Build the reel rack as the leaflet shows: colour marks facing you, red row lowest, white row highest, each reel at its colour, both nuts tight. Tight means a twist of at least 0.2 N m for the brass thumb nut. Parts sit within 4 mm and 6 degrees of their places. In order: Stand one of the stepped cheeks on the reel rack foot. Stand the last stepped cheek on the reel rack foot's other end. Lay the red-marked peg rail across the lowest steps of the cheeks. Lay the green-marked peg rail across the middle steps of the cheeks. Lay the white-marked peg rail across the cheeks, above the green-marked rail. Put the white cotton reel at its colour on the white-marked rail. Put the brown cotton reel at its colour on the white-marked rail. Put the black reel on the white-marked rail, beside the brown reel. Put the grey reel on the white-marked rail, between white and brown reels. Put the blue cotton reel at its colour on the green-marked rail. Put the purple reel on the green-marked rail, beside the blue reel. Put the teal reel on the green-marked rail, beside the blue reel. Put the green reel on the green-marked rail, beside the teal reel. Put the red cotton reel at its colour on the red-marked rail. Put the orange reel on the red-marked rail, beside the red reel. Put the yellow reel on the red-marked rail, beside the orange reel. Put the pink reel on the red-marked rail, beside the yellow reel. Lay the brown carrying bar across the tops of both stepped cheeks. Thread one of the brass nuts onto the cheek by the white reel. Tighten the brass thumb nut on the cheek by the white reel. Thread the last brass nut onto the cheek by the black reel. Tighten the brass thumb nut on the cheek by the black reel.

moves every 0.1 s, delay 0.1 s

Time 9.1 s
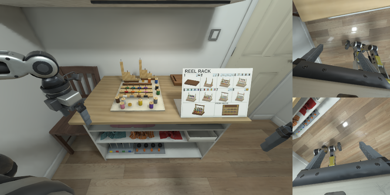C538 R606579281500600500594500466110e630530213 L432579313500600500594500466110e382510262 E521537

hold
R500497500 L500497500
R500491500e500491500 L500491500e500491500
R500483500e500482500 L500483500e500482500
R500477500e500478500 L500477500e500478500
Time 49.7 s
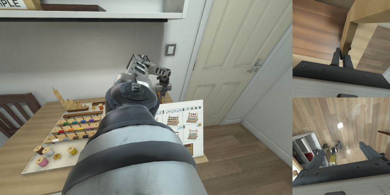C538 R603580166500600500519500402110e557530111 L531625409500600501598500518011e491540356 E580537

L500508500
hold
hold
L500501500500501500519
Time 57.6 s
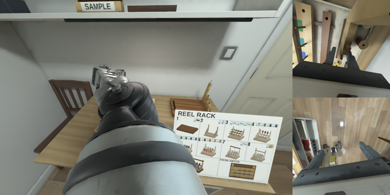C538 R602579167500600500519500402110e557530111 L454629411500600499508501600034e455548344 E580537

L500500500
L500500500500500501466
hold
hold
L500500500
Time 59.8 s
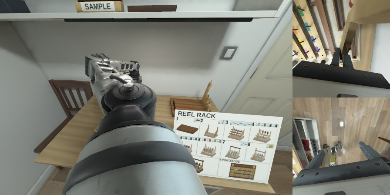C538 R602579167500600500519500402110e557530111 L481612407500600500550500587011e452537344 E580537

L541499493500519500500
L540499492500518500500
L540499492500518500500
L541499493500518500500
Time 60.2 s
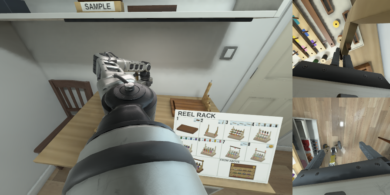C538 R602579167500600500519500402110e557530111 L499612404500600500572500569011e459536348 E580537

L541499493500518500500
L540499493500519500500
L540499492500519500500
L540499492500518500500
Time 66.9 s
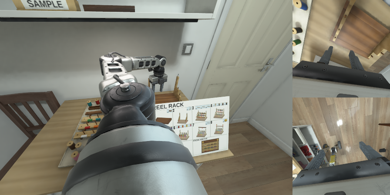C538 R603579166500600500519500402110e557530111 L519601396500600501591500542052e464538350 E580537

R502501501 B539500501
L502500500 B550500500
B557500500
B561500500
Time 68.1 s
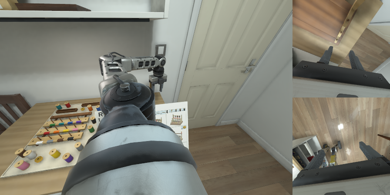C538 R602579167500600500519500402110e556530111 L518601396500600500591500542052e463538350 E580537

B499500513
B499500524
B500500535
R501500501 L500500500500499500500 B501500546
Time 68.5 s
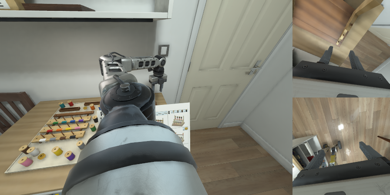C538 R602579167500600500519500402110e557530111 L519601396500600501591500542052e463538350 E580537

L498500500 B501500555
B501500563
B500500569
R500500501 L499500500 B500500573
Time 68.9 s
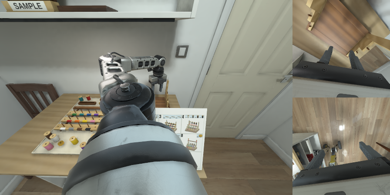C538 R603579167500600500519500402110e557530111 L518601396500600501590500543052e463538350 E580537

B500500576
B500500577
B500500576
B500500574
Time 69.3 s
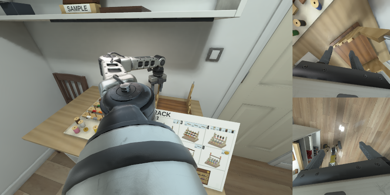C538 R603579167500600500519500402110e557530111 L518601396500600501590500543052e463538350 E580537

B500500569
B500500563
L501500500 B500500555
R500500499 B500500547
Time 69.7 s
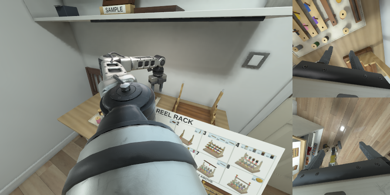C538 R603579167500600500519500402110e557530111 L518601396500600500590500543052e463538350 E580537

L501500500 B500500537
B500500526
L501500500 B500500514
R499500499 L502500500
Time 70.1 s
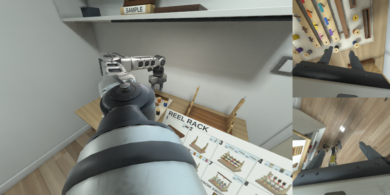C538 R603579167500600500519500402110e557530111 L518601396500600500590500543052e463538350 E580537

hold
hold
L499500500
hold
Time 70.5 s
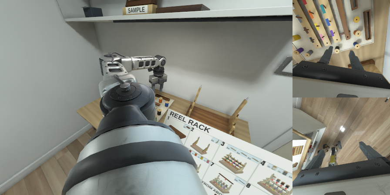C538 R602579167500600500519500402110e557530111 L519601396500600501590500543052e463538350 E580537

hold
hold
L494496500500498500500
L487494500500495500500
L475505500500490500500
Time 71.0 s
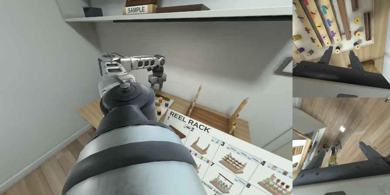C538 R602579167500600500519500402110e557530111 L516599396500600501589500546052e461538349 E580537

L463519500500485500500
L456526500499482500500
L454527500499481500500e476506484
L453527501500481500500
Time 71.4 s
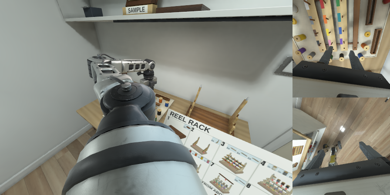C538 R602579167500600500519500402110e557530111 L501608396500600500576500564052e454538345 E580537

L455526501500482500500
L463524500500486500500
L473521500500490500500
L485517500500494500500
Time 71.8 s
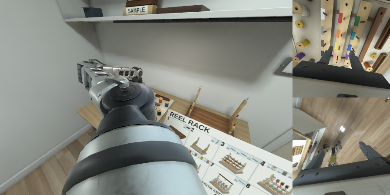C538 R602580167500600500519500402110e557530111 L482620395500600500558500582052e445541338 E580537

L495512500
L500506500
hold
hold
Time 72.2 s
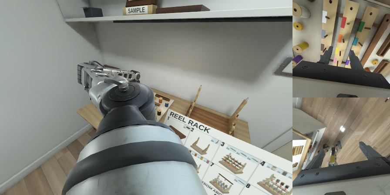C538 R602580167500600500519500402110e557530111 L480624395500600500556500583052e445542338 E580537

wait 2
L501513500
L502526500
L502531501
L502528501e509513505
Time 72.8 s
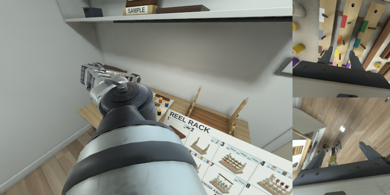C538 R602580167500600500519500402110e557530111 L481631395500600500556500583052e447544339 E580537

L501521500
L500513500
hold
L500501500
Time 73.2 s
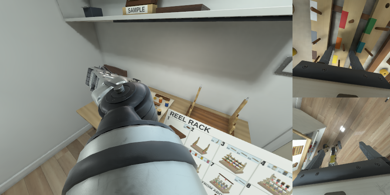C538 R602579167500600500519500402110e557530111 L481639396500600500556500583052e451548341 E580537

hold
L500500500500500500460
L500500500500500500460
L500500500500500500460
L500500500500500500490
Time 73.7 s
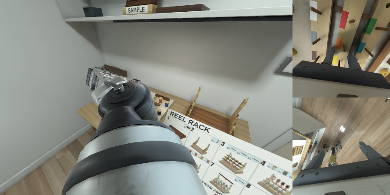C538 R602579167500600500519500402110e557530111 L481639396500600500556500583039e451548341 E580537

L500500500500500500490
L500500500500500500490
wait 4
L500486500
L502472499
L509464495
L520464491
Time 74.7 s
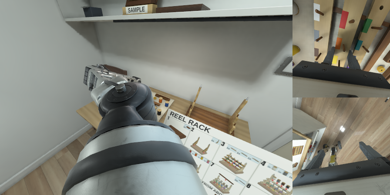C538 R602579167500600500519500402110e557530111 L482633395500600500556500583039e449545340 E580537

L532475486
L542489481e508499506
L548497479500500500500
L550499479
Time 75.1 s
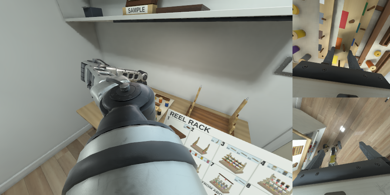C538 R602579167500600500519500402110e557530111 L495622390500600500556500583039e449541341 E580537

L550500478
L550500478
L550500478
L550499478e534500515
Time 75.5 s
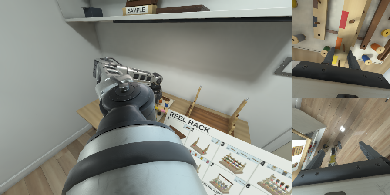C538 R602580167500600500519500402110e557530111 L520622380500600500556500583039e462540349 E580537

L549499478
L549499479
L550500478
L549500478
